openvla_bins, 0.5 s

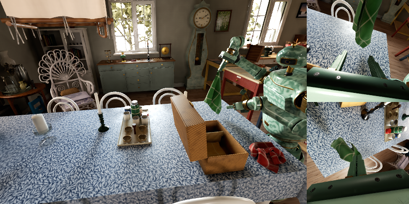R 510 -249 1098, -40 84 37, -91 -32 -26, 1. L 549 32 1000, -18 11 98, 97 -12 20, 60. Base. Camera 683, -3 -90 -44

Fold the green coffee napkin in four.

128 128 128 128 128 128 0 128 128 128 128 128 128 138 128 128 128
